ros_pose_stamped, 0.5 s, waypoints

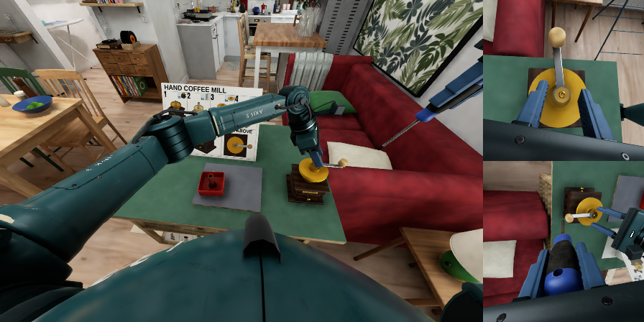R 434 -362 1243, 11 24 -97, -26 94 20, 32. L 467 -201 1031, -12 -56 -82, -98 21 0, 40. Base. Head 5 48. Camera 108 7 1394, 67 6 -74, 9 -100 0
right_pose: {position: {x: 0.4339, y: -0.3617, z: 1.2429}, orientation: {x: -0.126, y: 0.983, z: 0.111, w: 0.070}}
right_gripper: {position: 0.0323}
left_pose: {position: {x: 0.4671, y: -0.2012, z: 1.0312}, orientation: {x: 0.602, y: -0.741, z: 0.187, w: 0.231}}
left_gripper: {position: 0.0396}
base: {forward: 0.0000, left: 0.0000, turn_left: 0.000}
head: {pan: 0.086, tilt: 0.839}

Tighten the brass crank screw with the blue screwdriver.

right_pose: {position: {x: 0.4358, y: -0.3505, z: 1.2398}, orientation: {x: -0.159, y: 0.979, z: 0.106, w: 0.066}}
right_gripper: {position: 0.0000}
left_pose: {position: {x: 0.4392, y: -0.1573, z: 1.0625}, orientation: {x: 0.669, y: -0.686, z: 0.196, w: 0.207}}
